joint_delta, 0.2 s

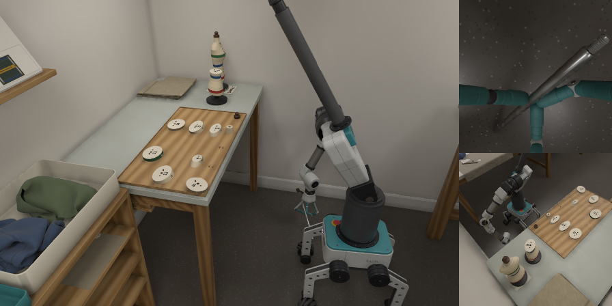R joints 4 58 -39 80 -144 26 5, 200 -443 73, 2 -4 -100, -90 -44 0, 5, tips 0 -15 165, 7 4 165, -3 3 166. Torso joints 28. Base. Camera 384 1278 1652, 14 -83 -55, -99 -15 -3

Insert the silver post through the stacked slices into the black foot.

R493526496525527500497495t500506497i495497497m505495496 B500500500
